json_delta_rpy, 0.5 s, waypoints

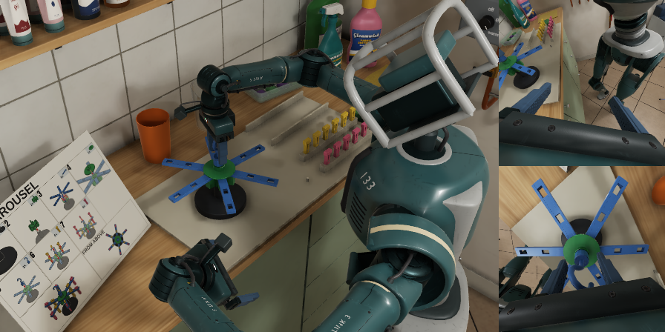R 496 -195 181, -1 0 -100, 62 -78 0, 55. L 348 174 184, -37 -71 -59, -65 66 -38, 110. Base. Camera 138 927 1091, 19 -75 -63, -97 -24 0

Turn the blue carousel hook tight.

{"right": {"position": {"x": 0.7, "y": 0.0, "z": 0.7}, "rotation": {"roll": -0.1, "pitch": 0.0, "yaw": 33.4}, "grip": 0.09}, "left": {"position": {"x": -0.2, "y": 0.4, "z": -0.4}}, "base": {"forward": -0.8, "left": -0.4, "turn_left": 0.0}}
